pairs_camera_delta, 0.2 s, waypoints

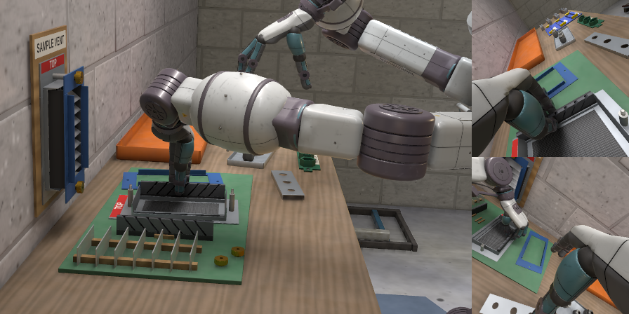R 91 -177 1620, -5 96 26, -100 -6 2, 119, tips 21 -14 152, 30 130 154, 6 130 155. L -121 59 1520, -4 95 31, 2 31 -95, 4, tips 21 -44 153, 30 -68 155, 6 -69 154. Base. Camera 512, 5 -96 -26

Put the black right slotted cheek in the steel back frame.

R: position x=+0 y=+0 z=+0 | L: position x=+0 y=+2 z=+0 grip=-4 thumb thumb_x=+2 thumb_y=-18 thumb_z=-6 index index_x=-1 index_y=+13 index_z=-4 middle middle_x=+0 middle_y=+5 middle_z=-2
